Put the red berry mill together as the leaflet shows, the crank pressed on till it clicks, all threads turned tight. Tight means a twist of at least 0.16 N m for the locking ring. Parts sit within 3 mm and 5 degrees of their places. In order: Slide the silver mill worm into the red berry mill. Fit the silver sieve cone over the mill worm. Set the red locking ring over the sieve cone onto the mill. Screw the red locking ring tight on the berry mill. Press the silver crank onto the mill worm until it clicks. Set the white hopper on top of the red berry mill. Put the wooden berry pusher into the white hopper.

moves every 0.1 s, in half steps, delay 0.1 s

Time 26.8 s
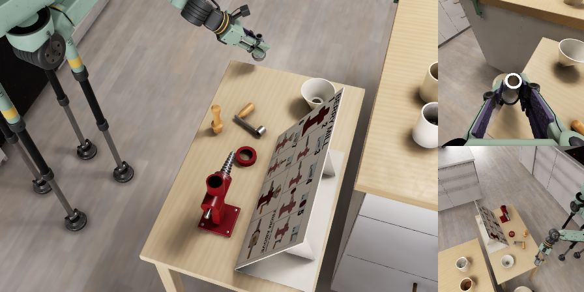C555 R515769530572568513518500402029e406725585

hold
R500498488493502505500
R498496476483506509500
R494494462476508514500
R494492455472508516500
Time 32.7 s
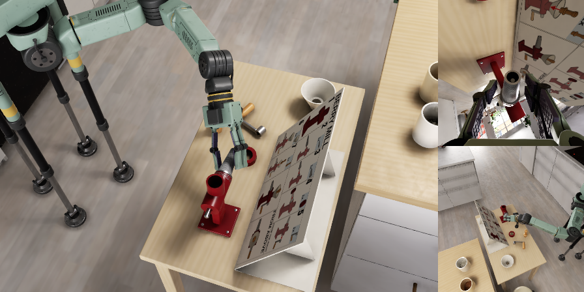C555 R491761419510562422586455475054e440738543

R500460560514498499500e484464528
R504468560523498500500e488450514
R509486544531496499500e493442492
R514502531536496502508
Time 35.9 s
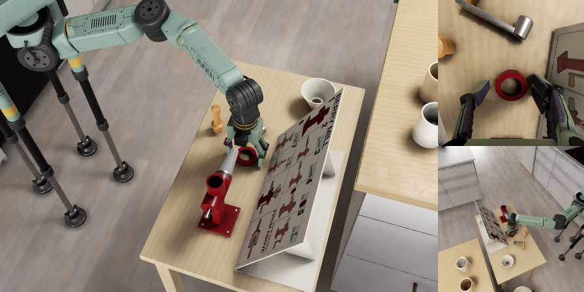C555 R502789443500600500595500468079e444726512

hold
hold
hold
hold
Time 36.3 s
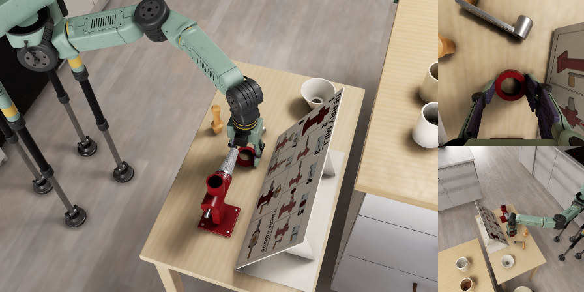C555 R502789443500600500595500468056e444726512

hold
R500496500
R500476500
R500454500
R500442500
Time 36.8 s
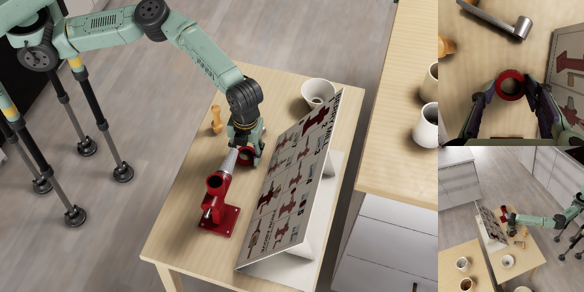C555 R502788443500600500595500468056e444725512

R500450500
R500470500
R500488500
hold
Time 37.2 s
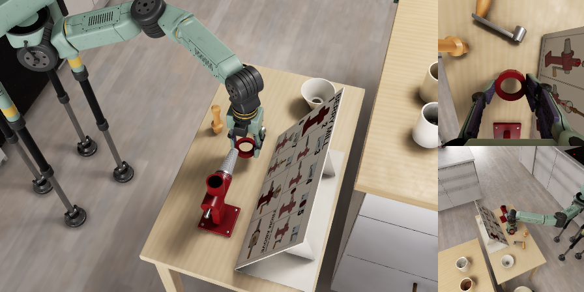C555 R502778443500600500595500468056e442721511

hold
hold
R500496500491498504500
R502494501482496508500
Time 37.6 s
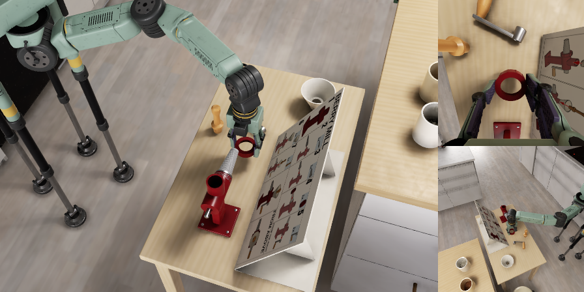C555 R502778443500600499595500468056e442721511

R502492501472494512500
R502490501466492515500
R500488500463492516500
R500486500462492517500
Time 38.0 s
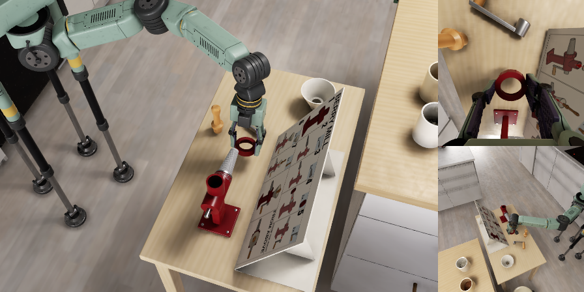C555 R502776443492597479596502473056e443724518

R498486499462492517500
R498488499464492518500
R498486499465492517500
R497486498464492518500
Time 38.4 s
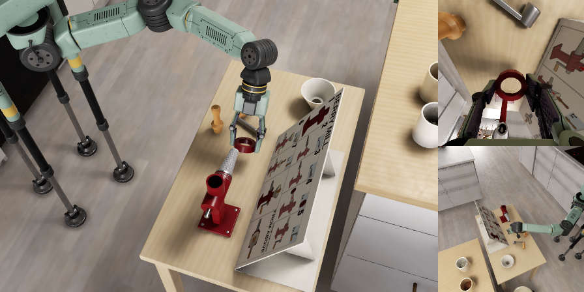C555 R502773443483587454597507477056e443730528

R497486498464494518500
R495486497464494518500
R496484495464494518500
R494484494463494520500
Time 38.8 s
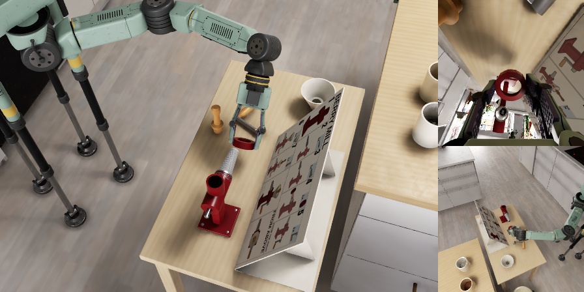C555 R501770442476570433597513480056e443739535

R494484494465494521500
R495484493465494521500
R493482492466496519500
R493484492465498521500
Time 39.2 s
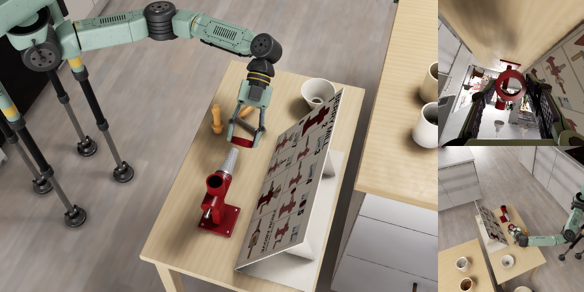C555 R500767441471547417595521479056e442750539

R493484489465498521500
R493484484465498521500
R493482484465498521500
R493484484467500520500
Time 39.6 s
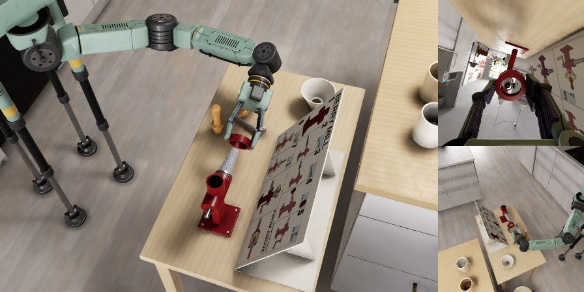C555 R499763438468520408592529474056e441761539

R494486487474500517500
R495490488480500514500
R497494494489500507500
hold
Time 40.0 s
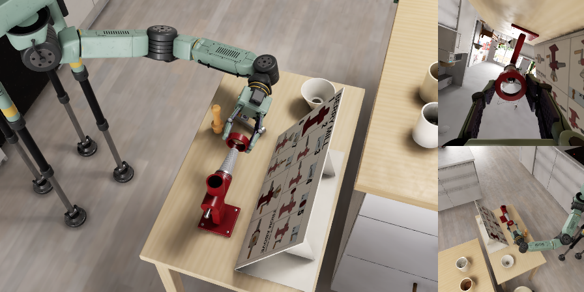C555 R498761436466500406588534469056e439770537

hold
R491500479498500499500
R483500458497500501500
R477500440
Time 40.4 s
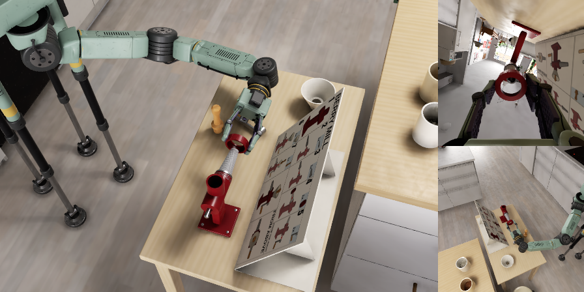C555 R497761433466499406589534468056e439771536

R479498441
R477498440
R476500442
R479500449
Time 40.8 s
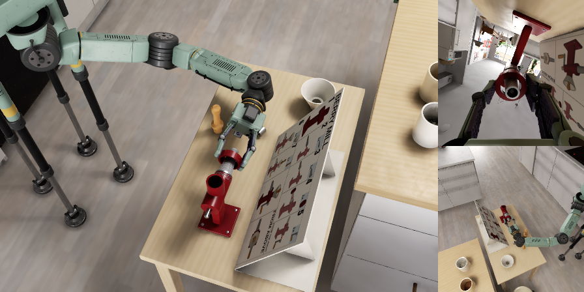C555 R492761421466498406588534468056e440772532

R483500458
R487500467
R490500473
R496500484
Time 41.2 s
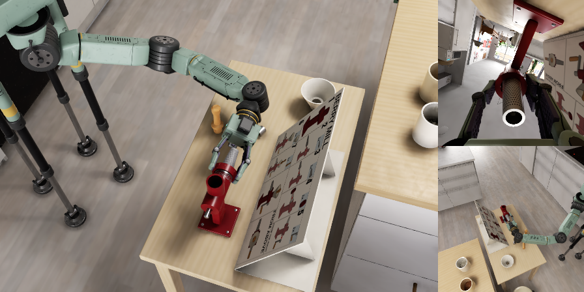C555 R489761412466498406588534468056e441773528

R497498494
hold
hold
R498498496485500459500
R498498496468500415500
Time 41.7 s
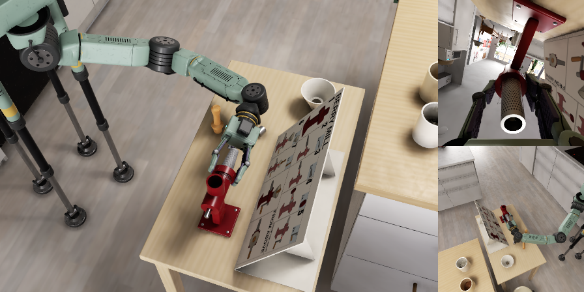C555 R489761411466498406589533468055e441773527

R498498496459498391500
R498498496457500390500
R498500496456500392500
R498500496456500392500
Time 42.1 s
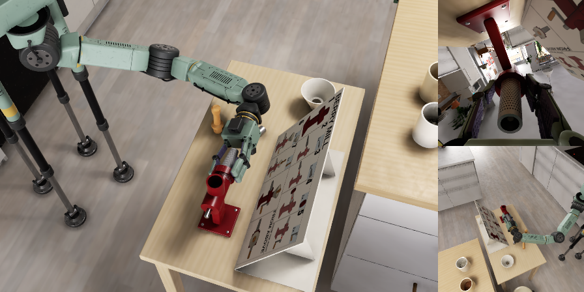C555 R489761411465499406584456469055e440777524

R498498496456500392500
R498498496457500390500
R498498496456500392500
R498500496458500397500
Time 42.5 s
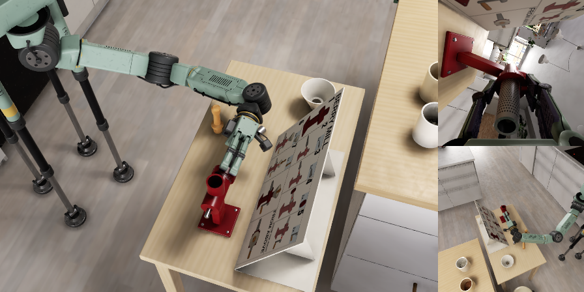C555 R489761411464500407527404490055e439781520

R499500502474500434500
R501500505487500471500
hold
hold
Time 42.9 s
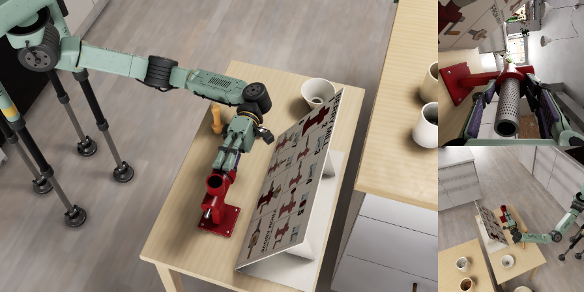C555 R489761411464500407488401505055e438783518

R501500505500500500510
hold
hold
hold
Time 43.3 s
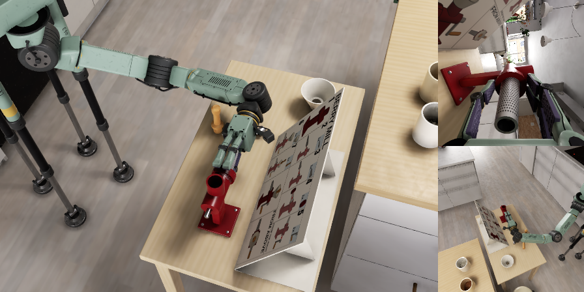C555 R489761412464500407488401505063e438783518

R500500500500500507500
R498500499514500543500
R499500497532498581500
R501498498540498602500
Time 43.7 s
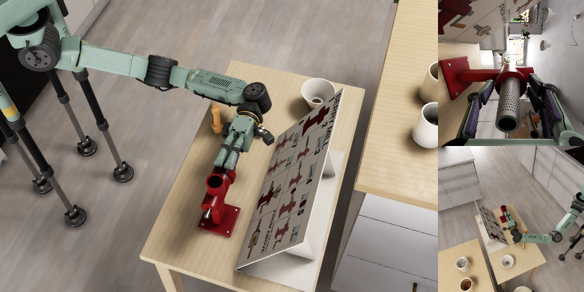C555 R489761412464499407507400499065e438783519

R501498498544498608500
R500500500542500607500
R498500499542500607500
R500500500543500610500
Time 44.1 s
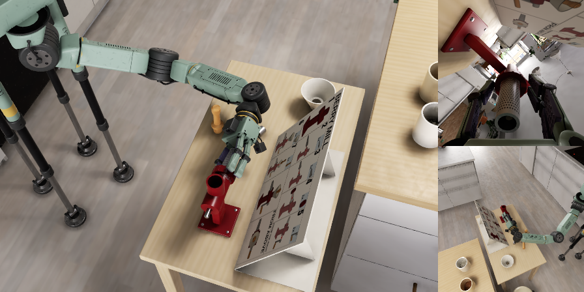C555 R489761411466500406573436474065e439779522

R501500498541500609500
R502500501539500608500
R500500500541500609500
R498500499542500607500
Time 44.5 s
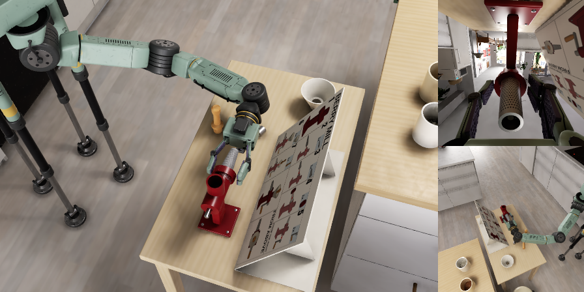C555 R489761411466499406593514466065e440774526

R500500500542500607500
R502500501540500606500
R502500501538500603500
R500500500525500568500
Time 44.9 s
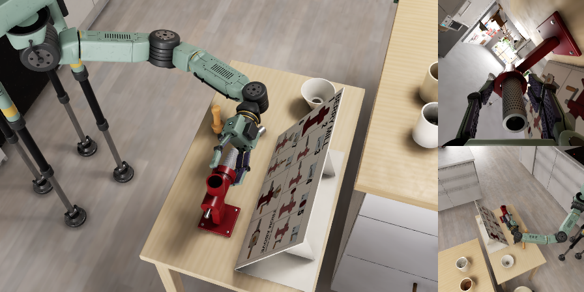C555 R489761411466500406555581480065e442768529

hold
hold
R500500500500500500484
hold
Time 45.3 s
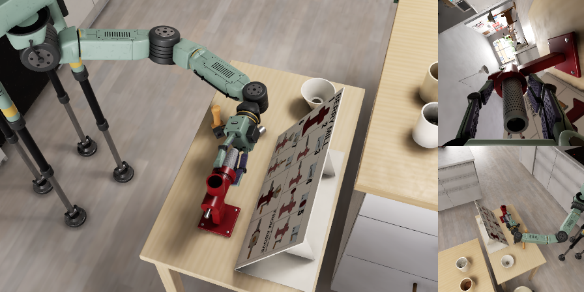C555 R489761411466500406537592487065e442765529

hold
hold
hold
hold
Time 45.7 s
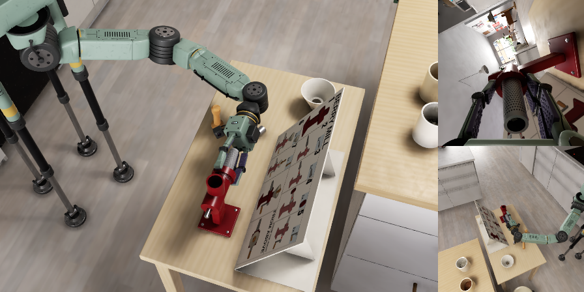C555 R489761411466500406537592487056e442765529

R500500500497500494500
R500500500483500458504
R498500499469500417500
R498500499461500396500
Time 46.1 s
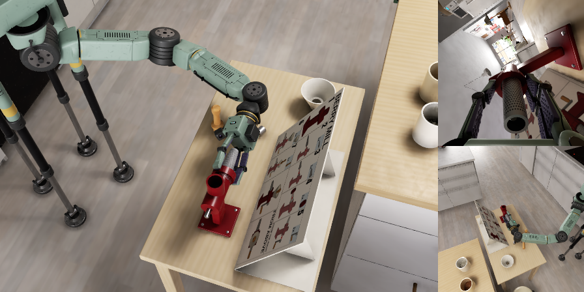C555 R489760411466500406553582481056e442766529

R498502499459500391500
R501502498458500393500
R501502498458500393500
R501502498460500394500
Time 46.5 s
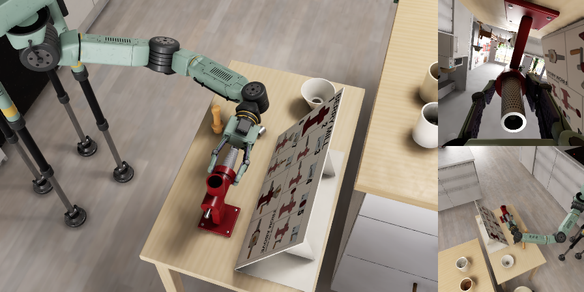C555 R489760411466500406593515466056e441773527

R501502498459500391500
R501500498458500393500
R501500498458500393500
R501500498460498394500
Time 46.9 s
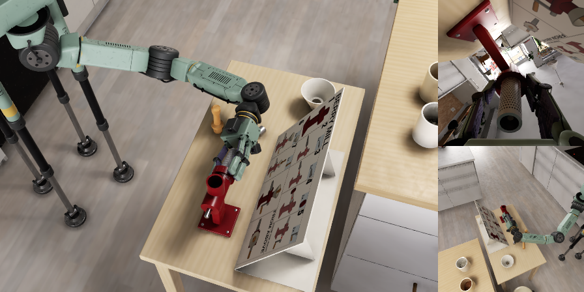C555 R489761411466500406573437473056e439778523

R502500497460498394500
R504500498458500393500
R504498498457500390500
R501498498456498392500
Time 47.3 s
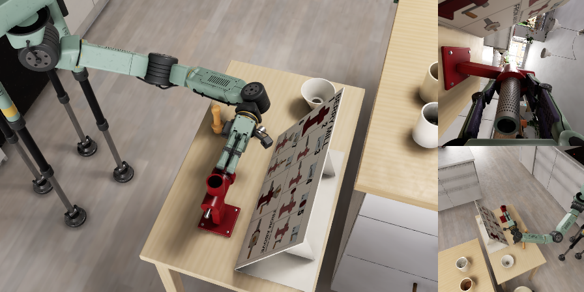C555 R489761411465500406508400497056e438782520

R501498498456498392500
R501498498456500392500
R501498498460500401500
R501498498474500434500
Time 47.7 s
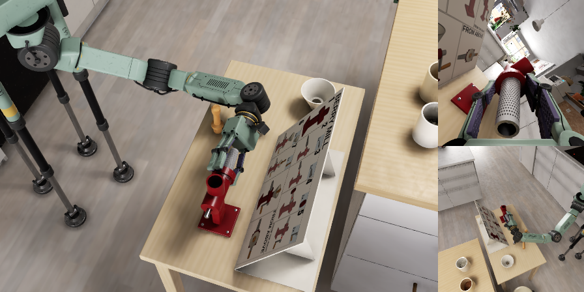C555 R489761411466501406436426523056e437785517

R501498498489500475500
hold
hold
R501498498497500501510
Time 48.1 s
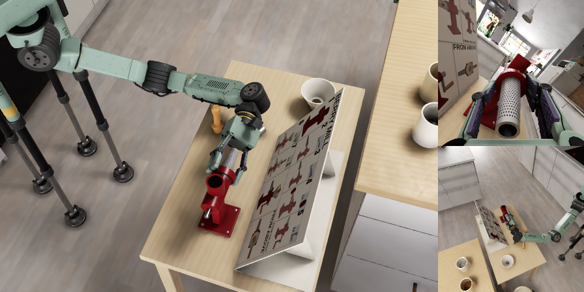C555 R489761411466501406423442527056e437786516

hold
hold
hold
R499500502502500508500
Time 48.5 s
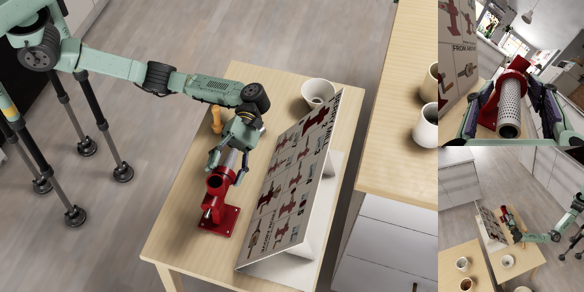C555 R489761411466499406423442528066e436786515

R500500500517500542500
R500500500531500583500
R500498500539500604500
R499500502541502609500
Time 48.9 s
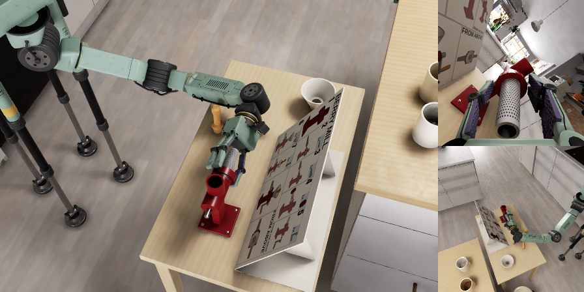C555 R489761411466499406451415518066e437786517

R502498501541502609500
R500500500542500607500
R500500500541500609500
R499500502541500609500
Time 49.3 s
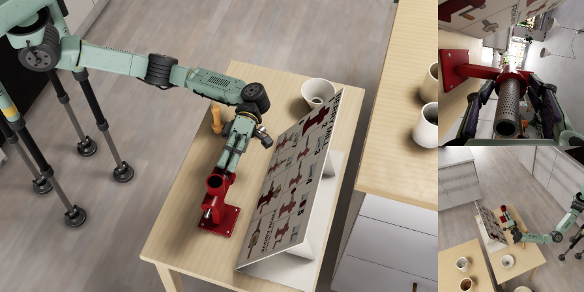C555 R489761411466500406525404491066e438782520

R500502500540502606500
R500500500543502610500
R502500501541500609500
R500498500541500609500
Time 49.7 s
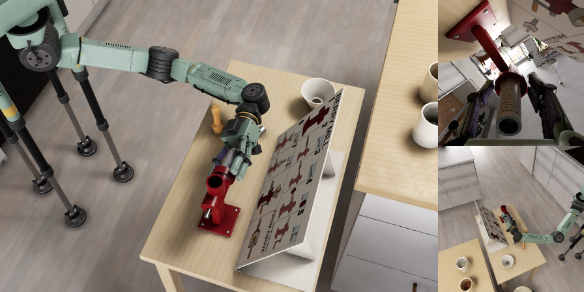C555 R489761411466500406584454470066e440778523

R500500500541500609500
R500500500542500607500e507478511
R500500500542500607500
R500500500537502600500
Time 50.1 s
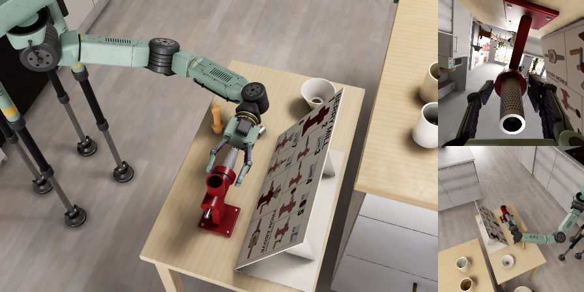C555 R489761411466500406589534468066e441773526

R500500500524500567500
R500500500510500527500
hold
R500500500501500498484
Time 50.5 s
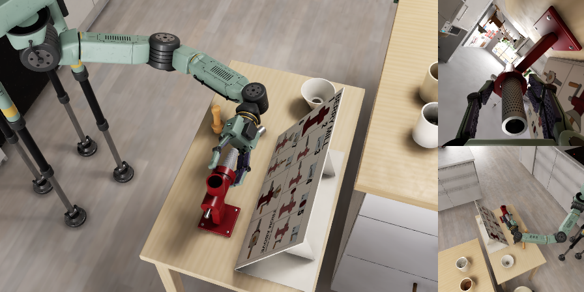C555 R489761411466500406568569475066e442770528

hold
hold
hold
hold
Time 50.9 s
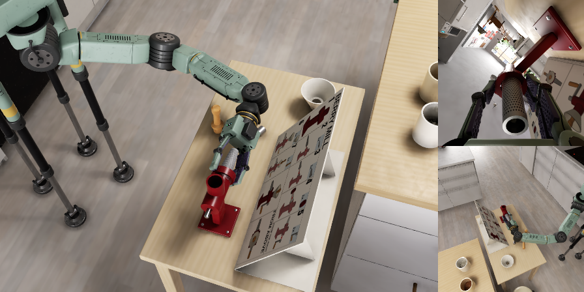C555 R489761411466500406568569476056e442770528

hold
R500500500497500494500
R500500500483500458500
R500500500468500419500
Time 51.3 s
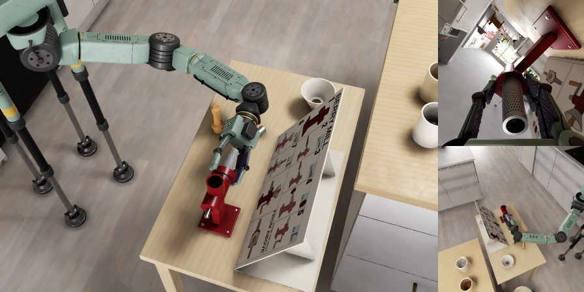C555 R489761411466500406571565474056e442770528

R500500500461500396500
R500500500458500393500
R501500498458500393500
R501500498458500393500
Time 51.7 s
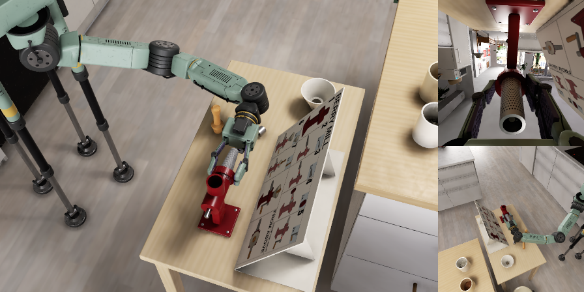C555 R489761411466500406594494466056e440775525

R501500498458500393500
R501500498460500394500
R503500499458498393500
R503500499457498390500
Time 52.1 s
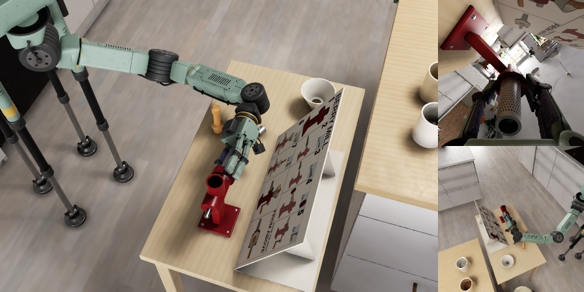C555 R488761411466500406561424478056e439780522

R503500499459498391500
R503500499458498393500
R503498499458498393500
R503498499458500393500
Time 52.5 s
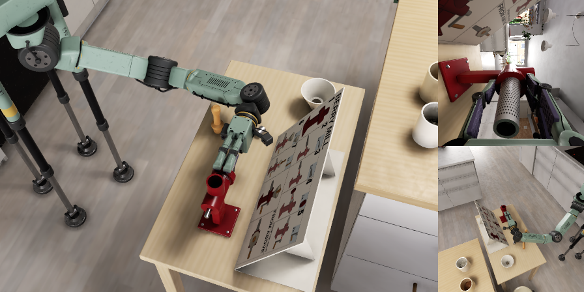C555 R488761411466500406487401504056e438784519

R503498499458500393500
R503498499456500392500
R501498498456500392500
R501498498460500401500
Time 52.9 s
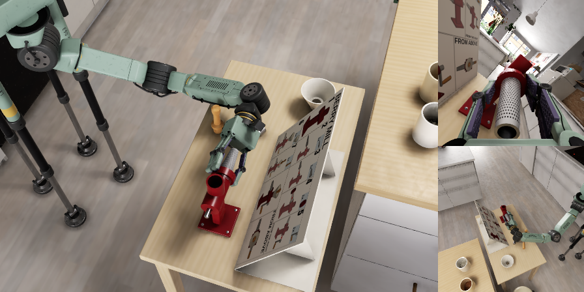C555 R488761411466501406424441527056e437786515

R501498498472500433500
hold
hold
hold
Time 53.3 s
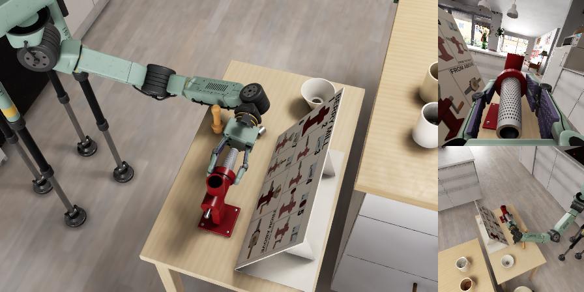C555 R489761410466500406408479533056e436788513

R500498500500500500510
hold
R500498500
hold
R500500500509502524500
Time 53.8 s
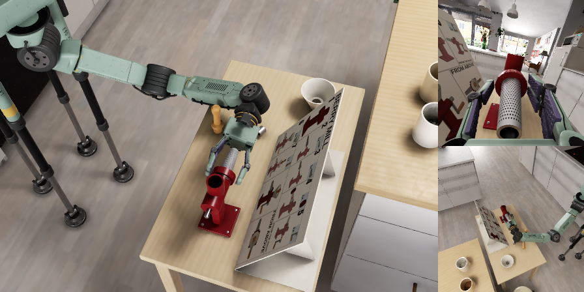C555 R489761411467500406408480533066e436788513

R500500500523502564500
R500498500534500596500
R500498500541500609500
R500500500542500607500
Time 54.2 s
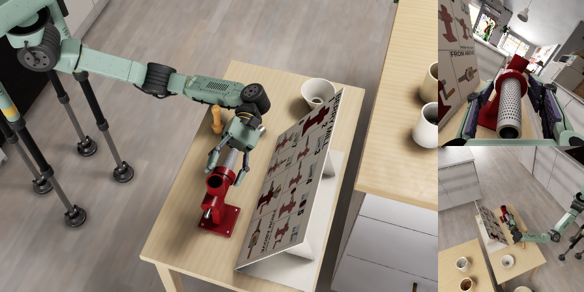C555 R489761410466499406423443528066e436787515

R502502501543500610500
R500500500542500607500
R500498500541500609500
R500500500539500608500
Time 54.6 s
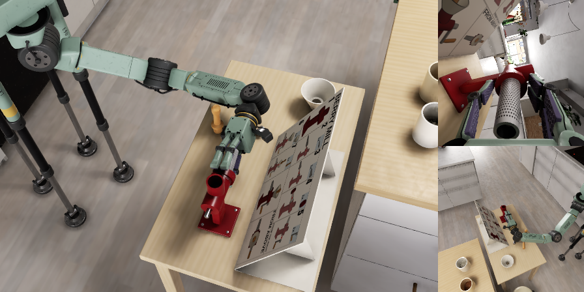C555 R489761410466500406487401505066e438784518

R500500500541500609500
R502500501541502609500
R500500500540502606500
R500500500541500609500
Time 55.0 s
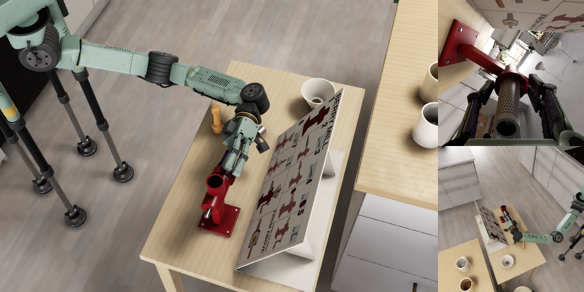C555 R489761410466500406559422479066e439781521

R500500500542500607500
R499500502541500609500
R500500500541500609500
R500500500541500609500
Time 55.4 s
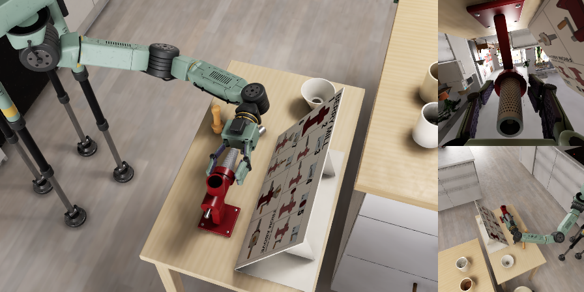C555 R489761410466500406594493466066e440776524

R500500500541502609500
R500500500532502588500
R502500501516500544500
R500500500
